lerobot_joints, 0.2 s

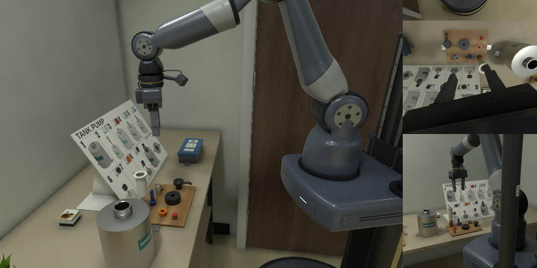R joints 12 36 74 0 71 -11, 545 -100 278, -1 0 -100, 0 100 0, 56. Torso joints 525. Base. Camera 507 616 532, -12 -92 -37, -99 14 -2
{"j1.pos": 11.5, "j2.pos": 35.9, "j3.pos": 73.6, "j4.pos": -0.3, "j5.pos": 70.8, "j6.pos": -11.4, "grip.pos": 51, "t1.pos": 524.7, "forward.pos": 0.0, "left.pos": 0.0, "turn_left.pos": 0.0}

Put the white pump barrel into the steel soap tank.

{"j1.pos": 8.6, "j2.pos": 42.5, "j3.pos": 67.8, "j4.pos": -0.1, "j5.pos": 69.7, "j6.pos": -8.5, "grip.pos": 51, "t1.pos": 524.7, "forward.pos": -0.2, "left.pos": -0.1, "turn_left.pos": 0.0}
